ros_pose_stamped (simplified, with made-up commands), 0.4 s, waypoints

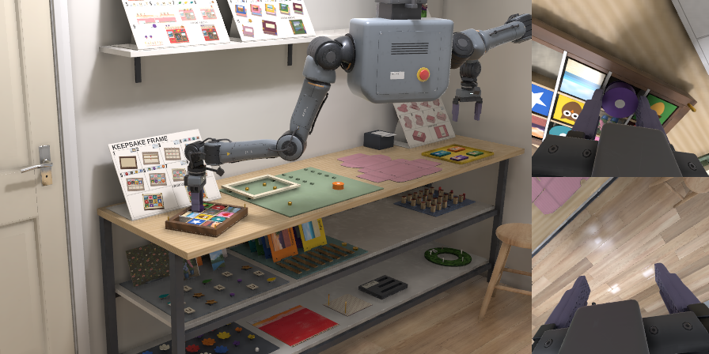R 389 -533 304, 0 0 -100, 0 -100 0, 94. L 270 647 49, 0 0 -100, 91 -41 0, 49. Base. Camera -2229 1108 908, 92 -27 -28, -28 -96 1
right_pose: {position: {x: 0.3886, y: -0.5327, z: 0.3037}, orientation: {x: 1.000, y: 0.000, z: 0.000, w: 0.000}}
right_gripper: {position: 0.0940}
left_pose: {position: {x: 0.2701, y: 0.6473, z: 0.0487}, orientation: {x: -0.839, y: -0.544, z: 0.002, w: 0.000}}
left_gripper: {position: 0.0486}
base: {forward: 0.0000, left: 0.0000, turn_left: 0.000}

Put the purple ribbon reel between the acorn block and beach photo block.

left_pose: {position: {x: 0.2709, y: 0.6470, z: 0.0440}, orientation: {x: -0.841, y: -0.541, z: 0.002, w: 0.001}}
left_gripper: {position: 0.0586}
